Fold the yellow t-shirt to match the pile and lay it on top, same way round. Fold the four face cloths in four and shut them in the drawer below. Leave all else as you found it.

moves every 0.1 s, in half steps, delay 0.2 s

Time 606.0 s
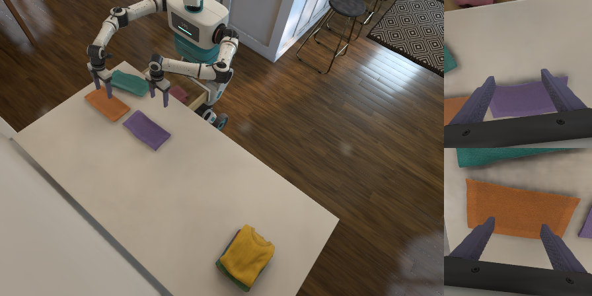C562 R355815493489598486578500438085e378754575 L434804474495600494578500438085e512745480

R488530482498500501500 L469514451
R490532485 L470516453
R491532487 L470518453
R494532487 L469518451
R495530489 L471516454
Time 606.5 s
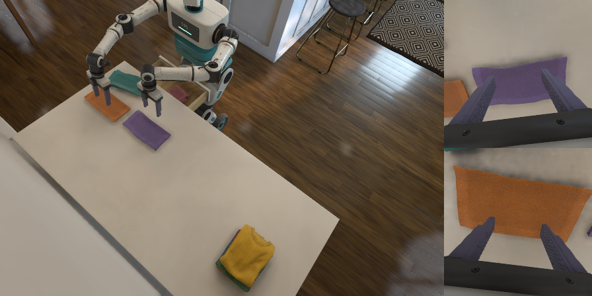C562 R352824488488598485578500438085e386758568 L425808461495600494578500438085e502747483

R496518493 L484508472
hold
L499500498
R500500500
hold
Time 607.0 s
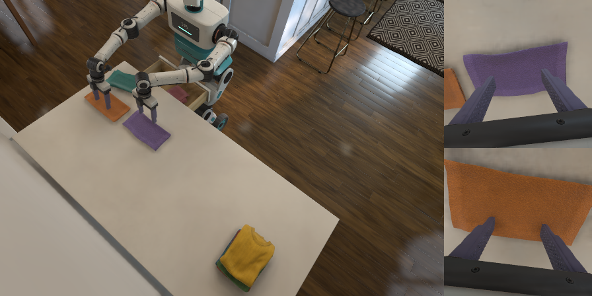C562 R352828486488598485578500438085e391760564 L421810455495600493578500438085e495749485

hold
R498506501
R498510501500502500500
R497514499
R497514499
R497512499
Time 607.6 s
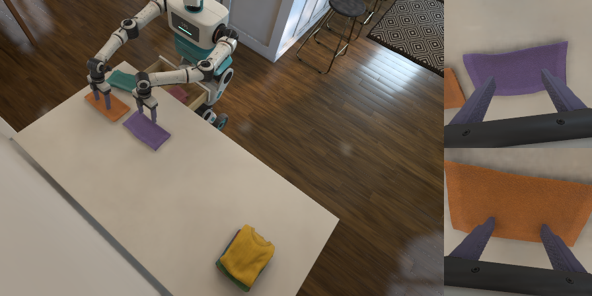C562 R351830487488598485578500437085e392761564 L421810455495600493578500438085e495749485

R496510501500502500500
R500506500e495502503
hold
hold
R499502498500500500500
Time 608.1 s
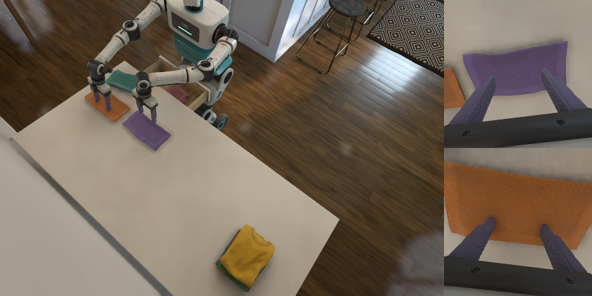C562 R351832487488598485577500436085e393762564 L421810455495600493578500438085e495749485

hold
R500500500
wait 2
R500502500
R500504500
R500504500
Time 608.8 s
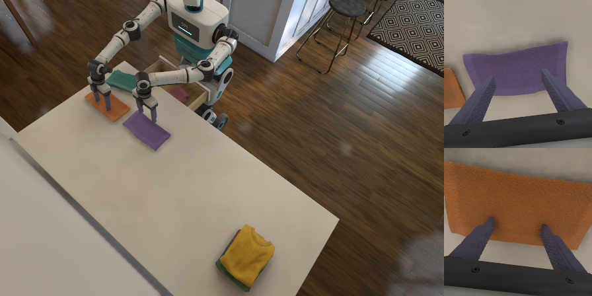C562 R351832487488598485577500436085e394762563 L421810455495600493578500438085e495749485

R500504500
R500504500
R500504500
R500506500
hold
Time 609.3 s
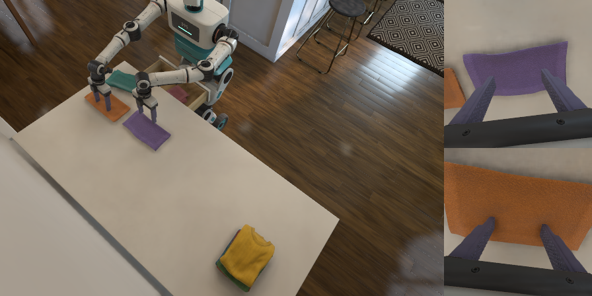C562 R351833487488598485577500436085e394763563 L421810455495600493578500438085e495749485

L500500500
hold
hold
R500506500500500500495
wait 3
R500506500500500500494
hold
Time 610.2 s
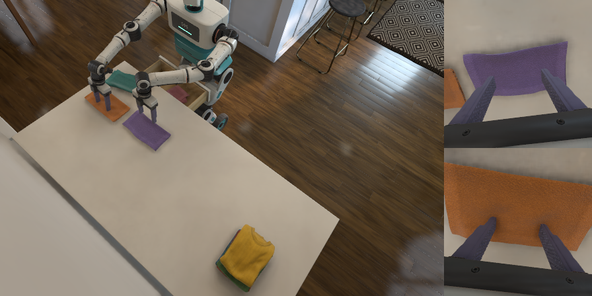C562 R351833487488598485577500436080e394763563 L421810455495600493578500438085e496749485

R500508500
hold
R500506500500500500494
hold
hold
hold
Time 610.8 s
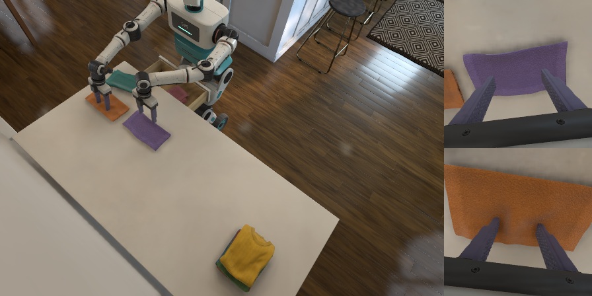C562 R351833486487598485577500436068e394763563 L421810455495600493578500438085e496749485

R498506501500500500495
hold
R498506501500500500497
hold
R500508500500500500497
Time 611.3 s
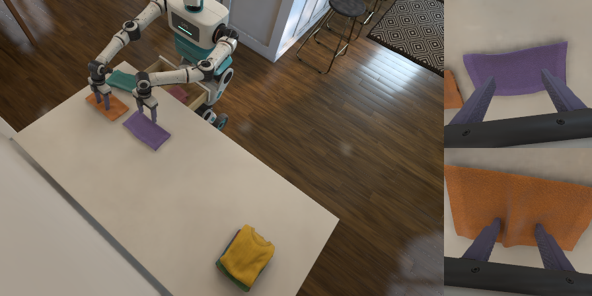C562 R351833486488598485577500436061e393763564 L421810455495600493578500438085e496749485

hold
R500506500500500500497
hold
R498508501502500499497
hold
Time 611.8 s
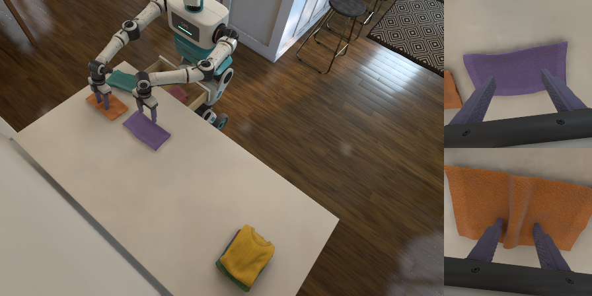C562 R351833486487598485577500436055e392763564 L421810455495600493578500438085e495749485

R500506500500500500497
hold
R500506500500500500496
hold
hold
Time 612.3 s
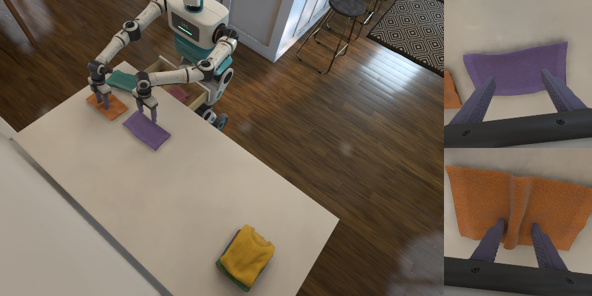C562 R351833486487598485577500436047e393763563 L421810455495600493578500438085e495749485

hold
R500506500500500500494
hold
hold
R500504500
R500504500500500500494
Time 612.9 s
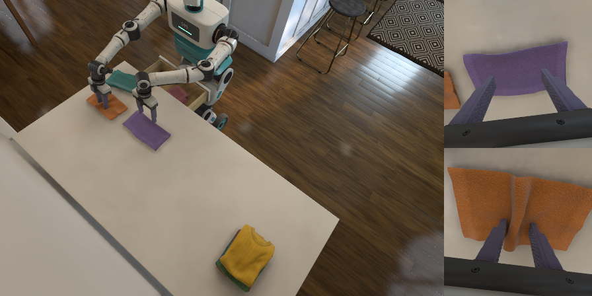C562 R351833486487598485577500436041e393763563 L421810455495600493578500438085e495749485

R500506500
R501506502
hold
R500506500501500497494
hold
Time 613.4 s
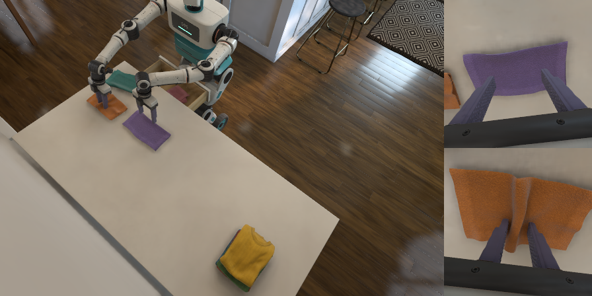C562 R351833487487598485577500436036e391763565 L421810455495600493578500438085e496749485

R502504499
hold
R502504499500500500494
hold
R501506502
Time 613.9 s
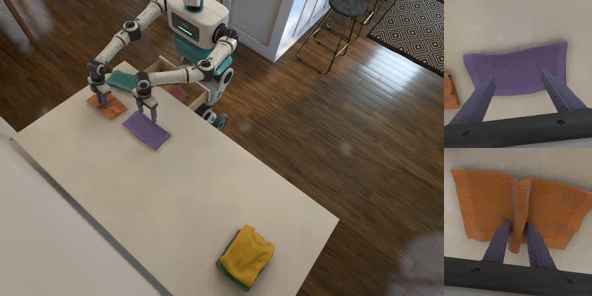C562 R351833486488598485577500436024e394763563 L421810455495600493578500438085e495749485

hold
R500506500500500500495
hold
R500506500500500500497
hold
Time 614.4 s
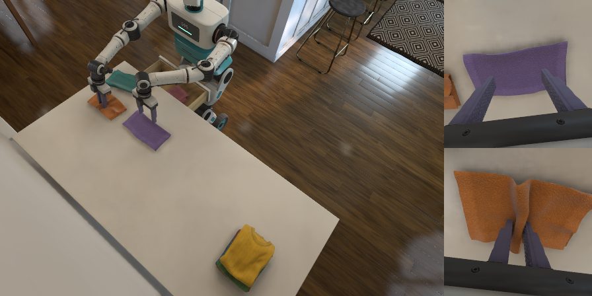C562 R351833487488598485577500436020e393763564 L421810455495600493578500438085e496749485

R500506500500500500495
hold
hold
hold
R500506500502500499492
hold
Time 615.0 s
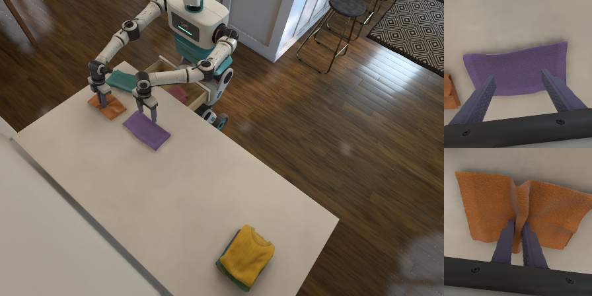C562 R351833486487598485577500436015e392763564 L421810455495600493578500438085e496749485

R504506499
R503506501
R503506501499498498495
hold
R503508501500500500500
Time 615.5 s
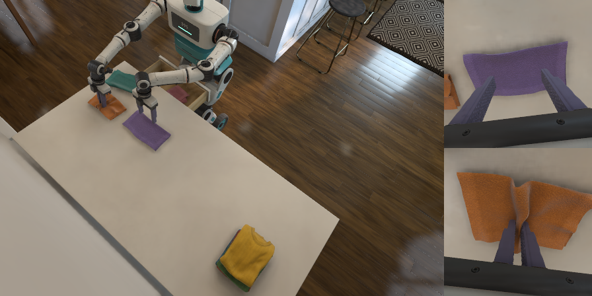C562 R350832487487598485577500436010e394763563 L421810455495600493578500438085e495749485

hold
R502506499
hold
R503506501
hold
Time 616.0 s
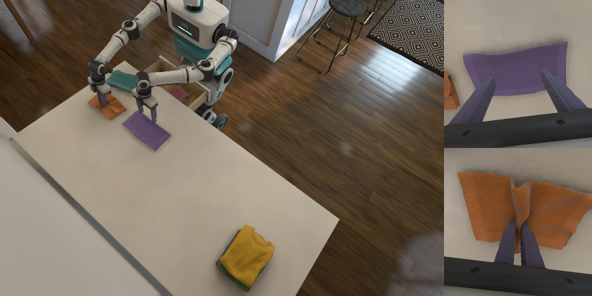C562 R350832487487598485577500436010e393763564 L421810455495600493578500438085e495749485

hold
R502496499
R503490501501498497500
R503486501
R501480502
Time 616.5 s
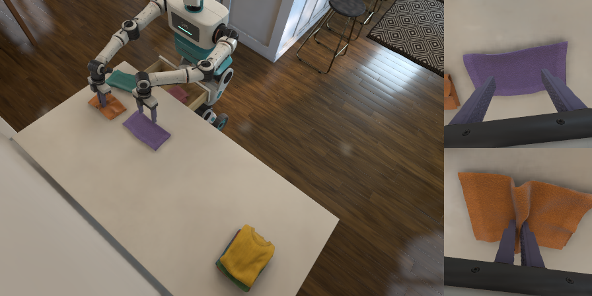C562 R351831487488598485577500436009e392762564 L421810455495600493578500438085e496749485

R501472502
R502468503
R502468503
R501466504
R502466503
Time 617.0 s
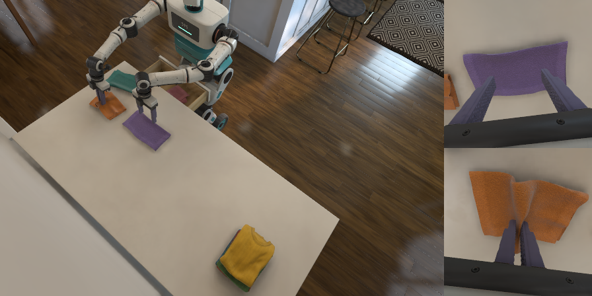C562 R351825487488598485577500436009e388758566 L421810455495600493578500438085e496749485

R502466503
R504466502
R504468502
R502466503
R502466503502500499500
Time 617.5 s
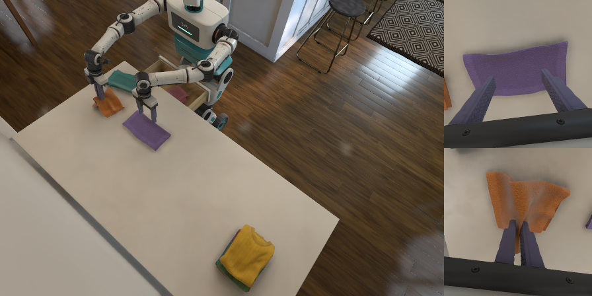C562 R352815488488598485577500436009e387754568 L421810455495600493578500438085e495749485

R504466507
R508464509502498499500
R508464512503498498500
R508464512503500498500
R510466510503500498500
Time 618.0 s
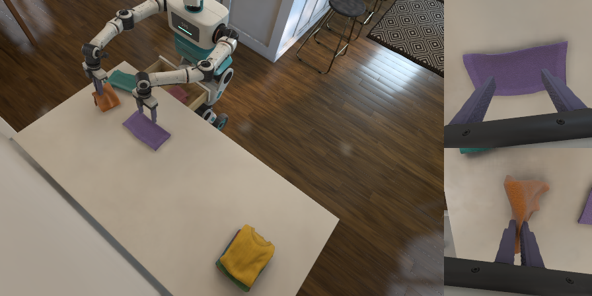C562 R353806489489598486578499437009e387748568 L421810455495600493578500438085e495749485

R507468510
R504480507502500499500
R502494503
hold
hold
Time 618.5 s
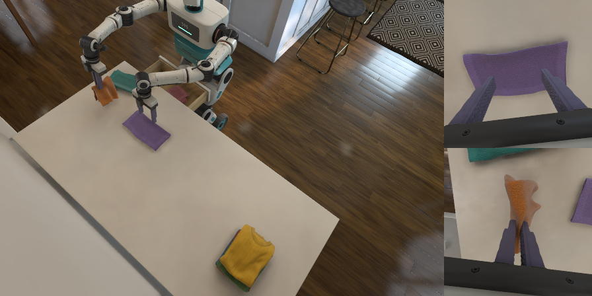C562 R355798492491599488577500437009e387745569 L421810455495600493578500438085e495749485

hold
hold
hold
hold
hold
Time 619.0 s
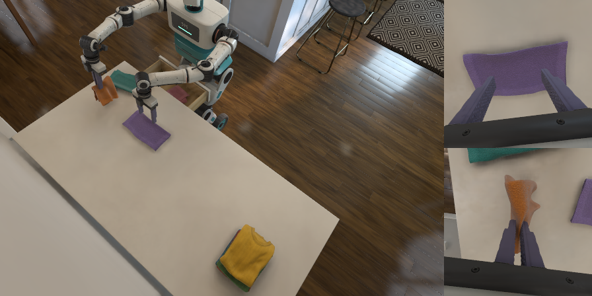C562 R355798492491599488577500437009e387745569 L421810455495600493578500438085e495749485

hold
hold
hold
hold
hold
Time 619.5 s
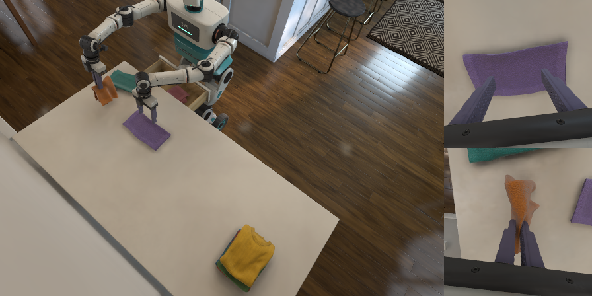C562 R355798492491599488577500437009e387745569 L421810455495600493578500438085e496749485

hold
L512498535500500500475
L524496571502502499500
L527494583502504499500
L527494583503504498500
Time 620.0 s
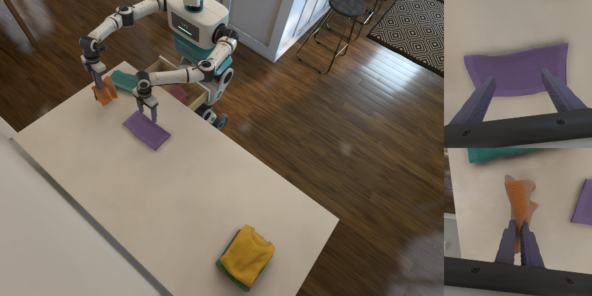C562 R355798492491599488577500437009e387745569 L424809462495600493578500437085e501748483

L527496583505504497500
L527496583
L526496584503504498500
L526496581505504497500
L525500580505504497500
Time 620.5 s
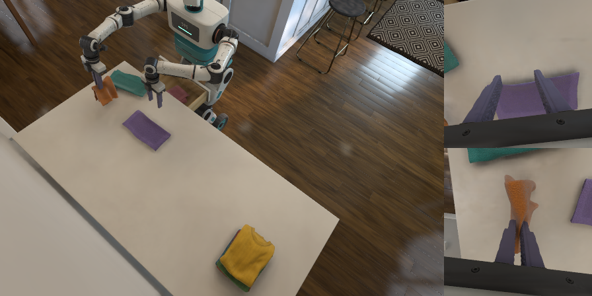C562 R355798492491599488577499437009e387745569 L431808482496600494576500435060e509747480

L526504577503504498490
L523508574503504498500
L520512569503504498500e498496501
L518518565503506498500
L520520561503506498500
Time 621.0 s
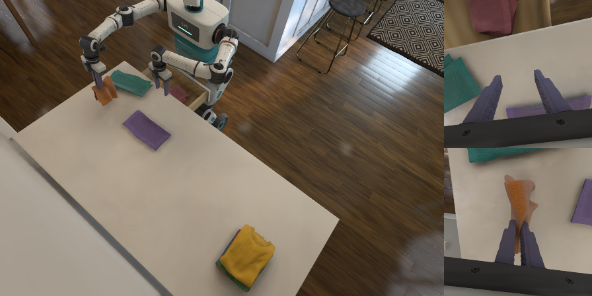C562 R355798492491599488577500437009e387745569 L437809503497600497574500432057e510746480

L520522561503506498500
L517522561
L516524559502506499500
L518526555503506498500
L516528552503506498500
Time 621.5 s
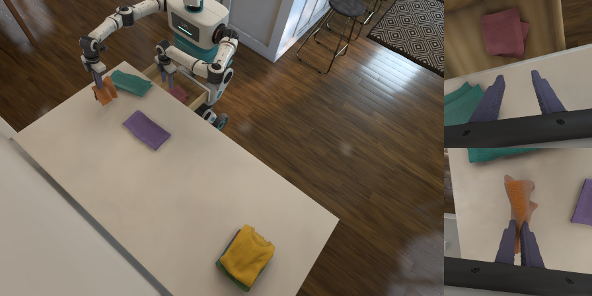C562 R355798492491599488577500437009e387745569 L442815521499600498570500429050e506748481

L514532546502506499500
L510538537
L508544526
L505548518
L505552514
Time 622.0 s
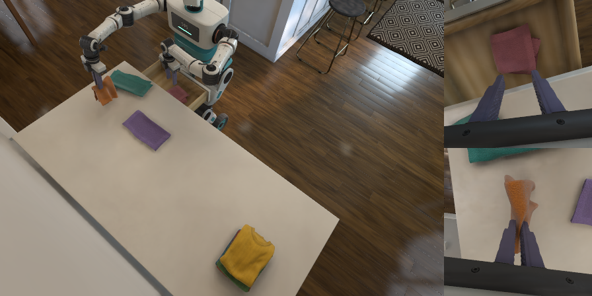C562 R355798492491599488577500437009e387745569 L446826533500600500567500426050e501753482

L502554511e491526501
L503554508e494522502
L502554506
L502552506
L501548504
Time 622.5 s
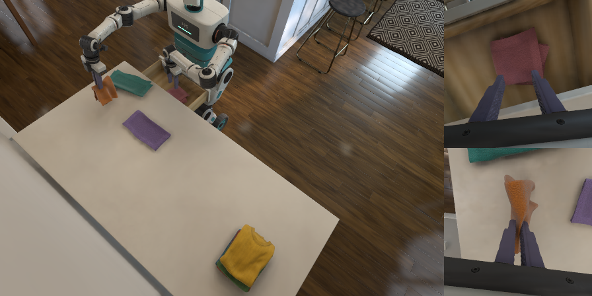C562 R355798492491599488577500437009e387745569 L447839536500600500567500426050e499761483

L499546503
L500546500
L500544500
L501542502
L500538500
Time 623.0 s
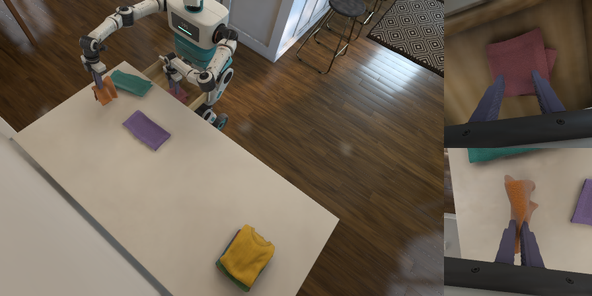C562 R355798492491599488577500437009e387745569 L447854537500600500567500426050e498768484

L500524500
hold
hold
L500500500
hold
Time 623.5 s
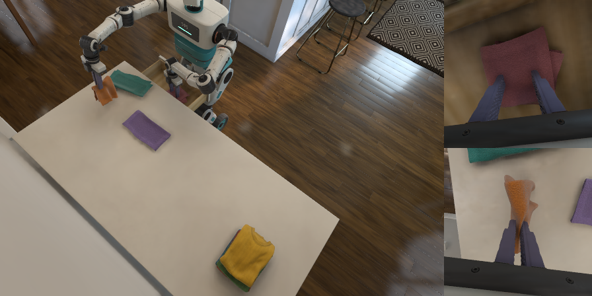C562 R355798492491599488577500437009e387745569 L447859537500600500567500426050e498772484

hold
L500504500
L500506500
L500508500
L500508500
L500508500
L500508500
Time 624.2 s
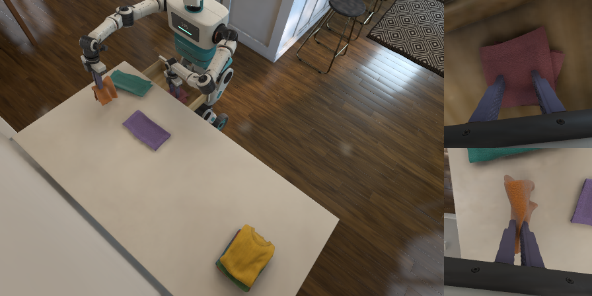C562 R355798492491599488577500437009e387745569 L447861537500600500567500426050e497772485

L500508500
L500508500
L500510500
L500512500
L500498500
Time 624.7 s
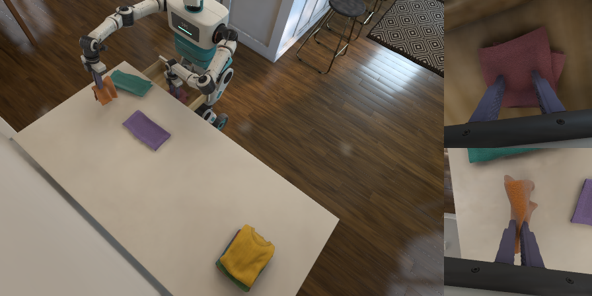C562 R355798492491599488577500437009e387745569 L447862537500600500567500426050e497773485

hold
hold
hold
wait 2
L502502499502498499500
L508502494502496499500
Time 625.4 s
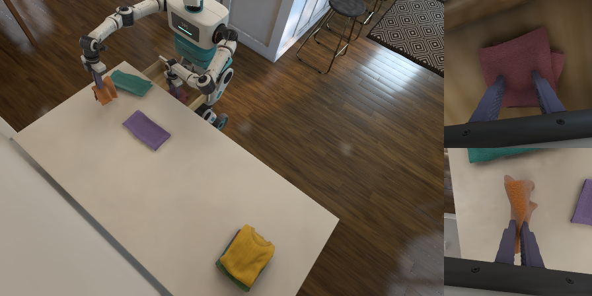C562 R355798492491599488577500437009e387745569 L447862537500600500567500426050e497773485

L513502491500494500500
L515502490500492500500
L514504488500492500500
L514504488500492500500
L515502490499492498500
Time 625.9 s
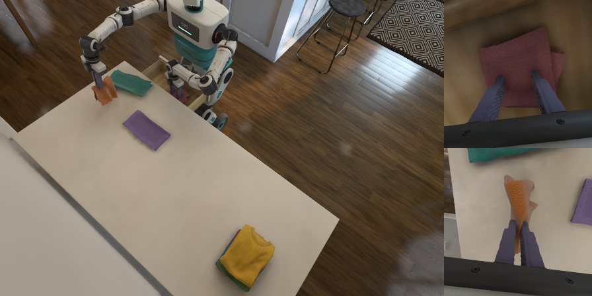C562 R355798492491599488577499437009e387745569 L450862535500600500571501429050e501773483

L515502490499492498500
L517502489500492500500
L517504489500494500500
L515504490499494498500
L514504488499492498500
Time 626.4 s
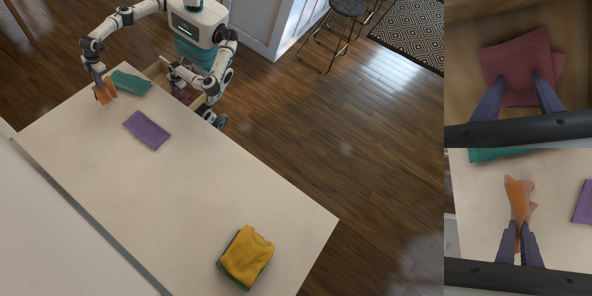C562 R355798492491599488577500437009e387745569 L453862533499600500575501434050e506773482

L515502487499492498500
L517504489502492499500
L517504489502492499500
L515504490499492498500
L517504489499492498500
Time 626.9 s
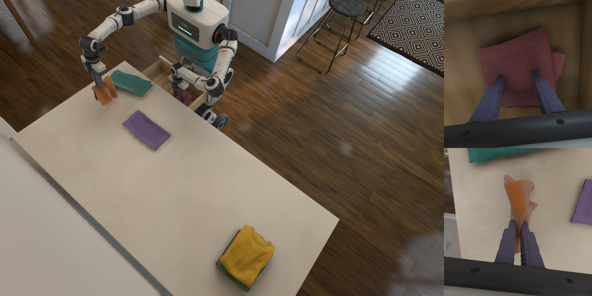C562 R355798492491599488577499437009e387745569 L456862530499600501579501439050e510773480

L517502489499492498500
L513502491
L508504494
L505504497500498500500
hold
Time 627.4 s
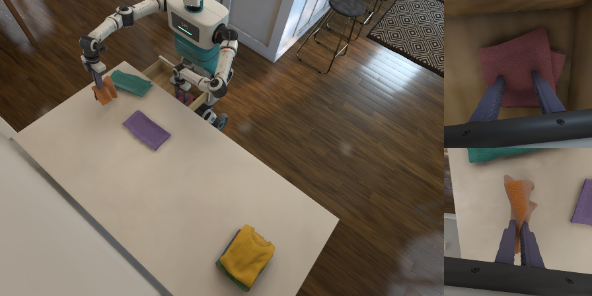C562 R355798492491599488577500437009e387745569 L459862528500600500582500443050e513772480

hold
hold
L502482499
L503464498499500498500
L503456498
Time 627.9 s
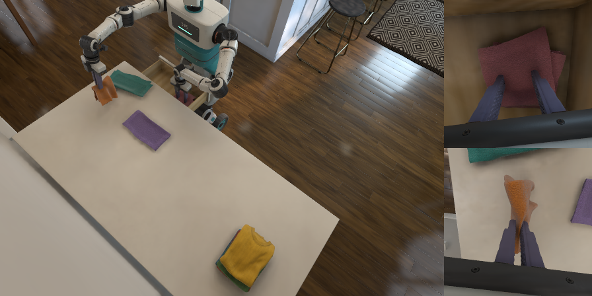C562 R355798492491599488577500437009e387745569 L460860528500600500583501444050e514772479

L502454499501500497520
L501450497499502498500
L501444497500504500500
L501440497500504500500
L499440496500504500500
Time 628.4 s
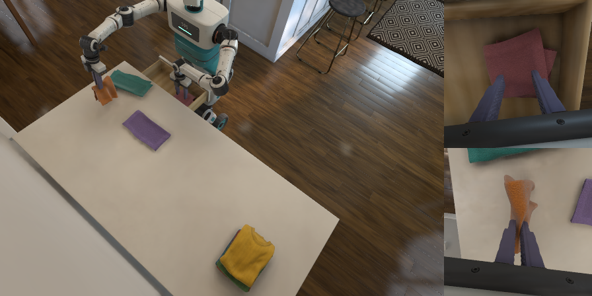C562 R355798492491599488577500437009e387745569 L460847527500600500582500443070e515764478

L498440497502506499500
L499440496
L499438496500504500500
L499444496499504498500
L499466498
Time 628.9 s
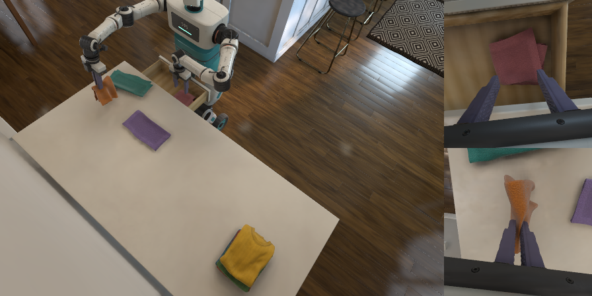C562 R355798492491599488577500437009e387745569 L460830526500600500580500439070e518755478

L500490500500502500500
L500500500
hold
L499498498500500500515
L494480487e506482501
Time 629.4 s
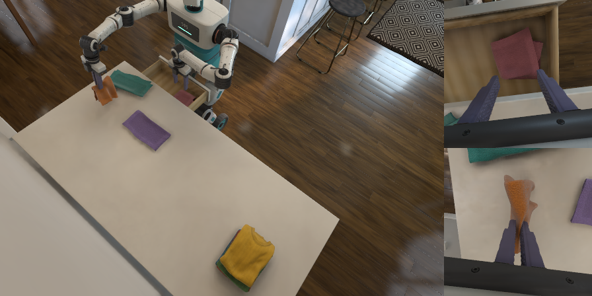C562 R355798492491599488577500437009e387745569 L460825526500600500578500438070e518752478

L489462476
L485456471498498501500
L486458469
L485460467498500501500
L481464462
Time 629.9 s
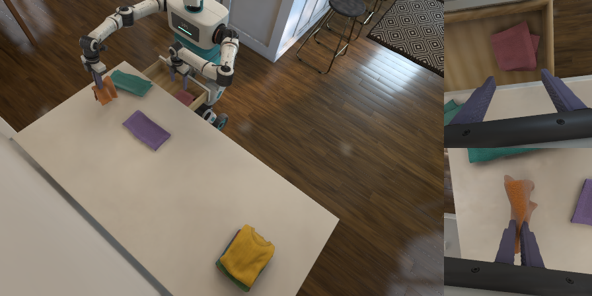C562 R355798492491599488577500437009e387745569 L457816520500600499579500439085e520747478

L478472457498500501500
L476478451497500502500
L473482446
L471484440497500502500
L468488439497500502500
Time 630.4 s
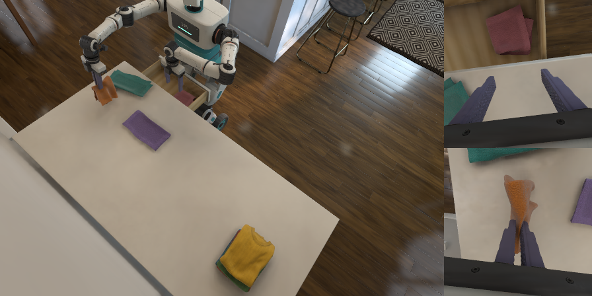C562 R355798492491599488577500437009e387745569 L450808506498600498579500438085e521745479

L468490439497500502500e494492502
L468490439497500502500
L470488438495500503500
L468490439
L468492439497500502500
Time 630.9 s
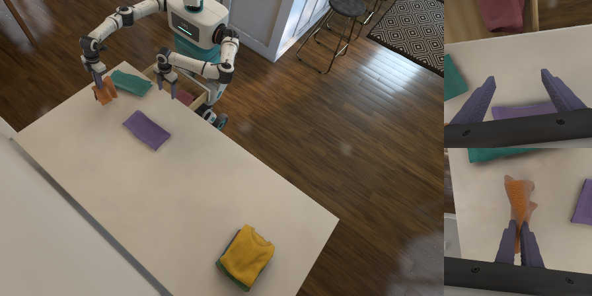C562 R355798492491599488577500437009e387745569 L442805490497600496579500438085e518744479

L470494441497500502500
L471496443497500502500
L470502445
L468508446
L470512448
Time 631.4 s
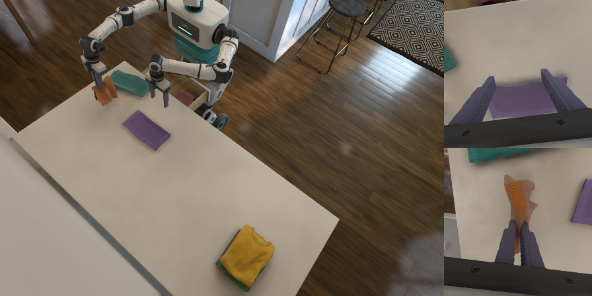C562 R355798492491599488577500437009e387745569 L434804474496600494579500438085e512745480

L469514451
L470516453
L470518453
L469518451
L471516454
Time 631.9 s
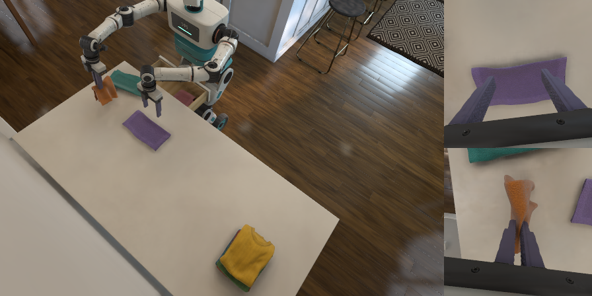C562 R355798492491599488577500437009e387745569 L425808461496600494579500438085e501748483

L482510474
L494502492
hold
hold
hold
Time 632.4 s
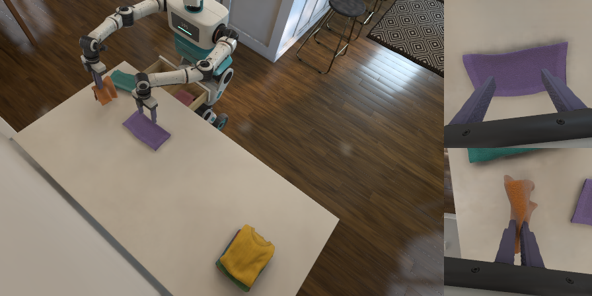C562 R355798492491599488577500437009e387745569 L421810454495600494579500438085e495749485

hold
hold
hold
R518498512
R536496524
R544496533
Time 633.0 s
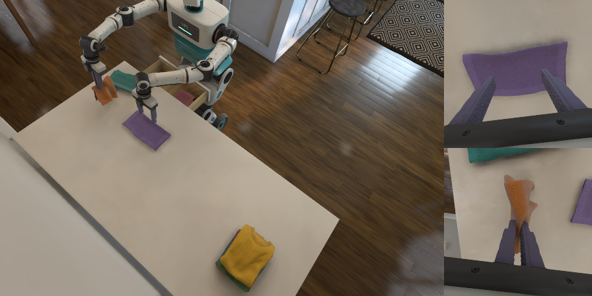C562 R356798492491599488577500437009e384745571 L421810454495600494579500438085e495749485

R554496536501500497500
R559496540502500496500
R558496543
R558496543
R560494542
